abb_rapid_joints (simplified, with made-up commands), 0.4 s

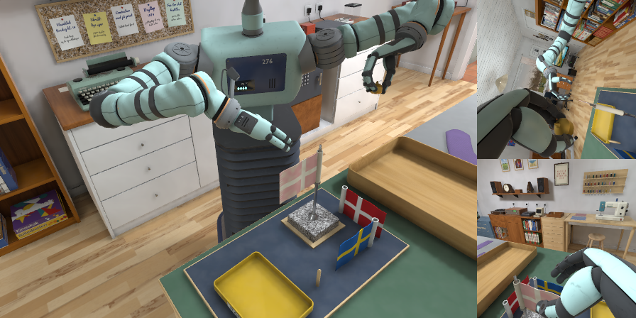R joints 78 54 -48 102 -96 61 -150, 497 -5 321, -36 62 -70, 86 50 -1, 38, tips 13 14 105, 18 65 105, 4 64 105. L joints 85 107 -57 122 -51 49 107, 436 229 391, 46 -22 -86, -11 95 -30, 17, tips 14 -24 104, 20 -55 105, 5 -52 105. Torso joints 229. Base. Camera 1079 -129 689, -82 4 -57, 10 99 -6
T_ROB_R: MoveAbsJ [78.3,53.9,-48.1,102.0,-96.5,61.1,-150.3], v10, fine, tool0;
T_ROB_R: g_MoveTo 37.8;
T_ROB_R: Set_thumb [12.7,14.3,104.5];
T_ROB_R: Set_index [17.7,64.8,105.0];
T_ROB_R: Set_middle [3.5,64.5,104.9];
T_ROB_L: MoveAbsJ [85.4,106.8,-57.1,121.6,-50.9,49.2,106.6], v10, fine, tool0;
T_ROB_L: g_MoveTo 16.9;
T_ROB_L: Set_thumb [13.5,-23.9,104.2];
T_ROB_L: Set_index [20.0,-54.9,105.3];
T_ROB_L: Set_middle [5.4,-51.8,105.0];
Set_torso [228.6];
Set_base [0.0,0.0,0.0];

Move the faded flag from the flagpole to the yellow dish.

T_ROB_R: MoveAbsJ [78.2,46.4,-52.5,98.4,-102.3,56.2,-146.4], v150, fine, tool0;
T_ROB_R: g_MoveTo 38.0;
T_ROB_R: Set_thumb [12.8,14.1,104.5];
T_ROB_R: Set_index [17.7,64.8,104.4];
T_ROB_R: Set_middle [3.5,64.3,104.9];
T_ROB_L: MoveAbsJ [83.1,119.2,-60.7,120.8,-26.9,47.5,77.8], v150, fine, tool0;
T_ROB_L: g_MoveTo 2.3;
T_ROB_L: Set_thumb [14.6,-38.4,100.0];
T_ROB_L: Set_index [18.9,-47.5,103.3];
T_ROB_L: Set_middle [5.1,-45.2,102.3];
